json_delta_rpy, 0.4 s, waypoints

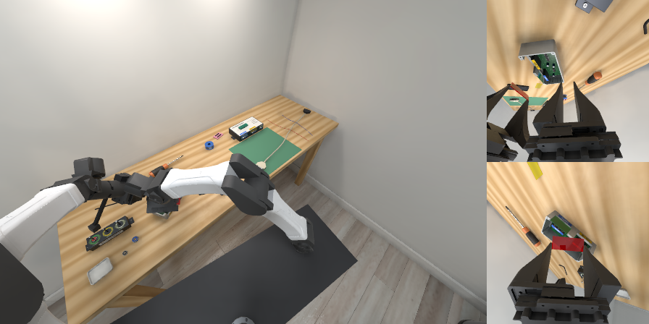R 438 42 103, 52 13 -84, -81 39 -44, 59. L 501 180 117, 40 -43 -81, 76 65 2, 20. Camera 22 -38 703, 57 -32 -76, -49 -87 0

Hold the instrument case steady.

{"right": {"position": {"x": 4.9, "y": 26.9, "z": -1.9}, "rotation": {"roll": 14.7, "pitch": -2.8, "yaw": -5.8}, "grip": 0.74}, "left": {"position": {"x": 0.2, "y": -0.3, "z": -0.8}, "rotation": {"roll": 0.0, "pitch": 0.1, "yaw": 0.1}}}
